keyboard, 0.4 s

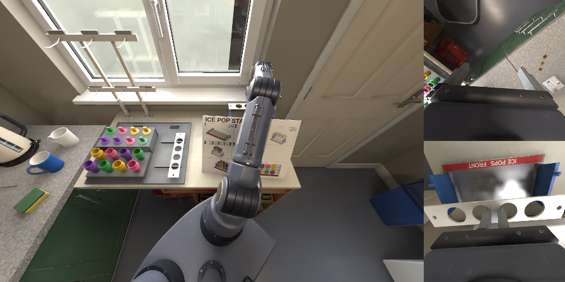R 249 558 694, 0 100 0, -100 0 0, 13. L -591 365 -137, 0 100 0, -71 0 -70, 110. Base. Head -45 53. Camera 688, 0 80 61, 100 0 0

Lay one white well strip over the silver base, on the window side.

R> f8 x13
